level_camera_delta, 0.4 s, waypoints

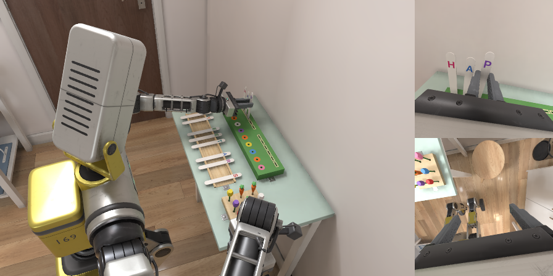R 92 685 268, 0 100 0, 37 0 -93, 110. L 184 827 1003, 94 19 30, 30 0 -95, 17. Base. Camera 947, 1 72 69, 100 -1 0

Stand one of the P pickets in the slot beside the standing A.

L500508500500500500483
